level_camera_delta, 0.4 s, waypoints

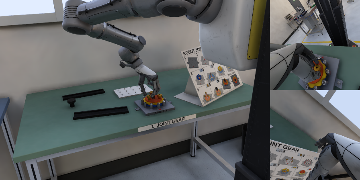R 501 161 1270, 0 100 0, -35 0 94, 104, tips 9 -10 133, 25 112 135, 7 113 135, -11 113 131. L 46 435 1028, -2 100 -1, -94 -1 35, 22, tips 15 -32 133, 25 -70 135, 6 -70 134, -11 -45 63. Base. Camera 514, -2 37 93, 100 5 0

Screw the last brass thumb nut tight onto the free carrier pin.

R500500500500500500500t500500500i500500500r500500500 L498501499501426500499t500500500i501500499m500500500r500500500 B500500500
